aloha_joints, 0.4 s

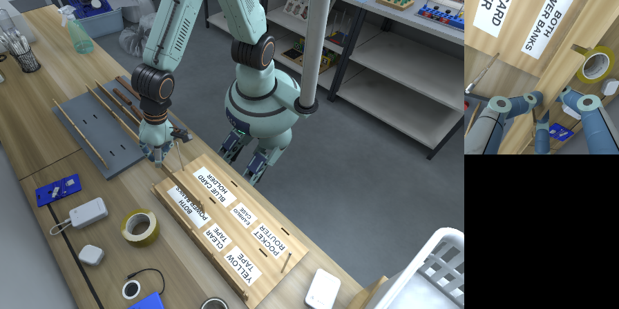R joints -14 10 114 -9 36 19, 437 98 171, 19 0 -98, 98 2 19, 10, tips 0 -6 145, 14 9 148, -14 9 147. Torso joints 199. Base. Camera 604 620 810, -41 -47 -78, -75 66 0
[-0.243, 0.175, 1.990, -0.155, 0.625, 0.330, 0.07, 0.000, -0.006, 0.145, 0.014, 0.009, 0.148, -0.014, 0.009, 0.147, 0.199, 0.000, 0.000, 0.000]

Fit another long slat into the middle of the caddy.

[-0.481, 0.228, 1.933, -0.266, 0.672, 0.644, 0.00, 0.000, 0.009, 0.136, 0.010, -0.003, 0.144, -0.009, -0.002, 0.143, 0.199, 0.000, 0.000, 0.000]
